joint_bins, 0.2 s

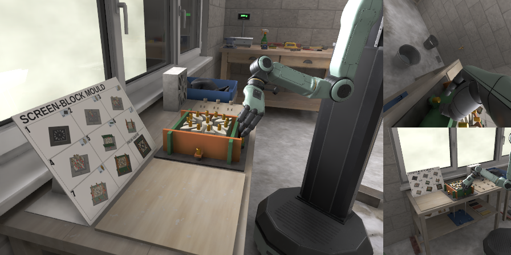R joints 34 -4 115 36 -84 -87, 504 -138 80, 32 -23 -92, 64 77 3, 12, tips 19 35 149, 20 78 150, 8 52 78, -13 51 71. Torso joints 663. Base. Camera 1216 416 466, -59 -71 -40, -77 63 2

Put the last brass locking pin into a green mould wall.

127 136 149 125 106 149 28 128 128 128 128 128 128 128 128 133 128 127 131 128 128 128 128
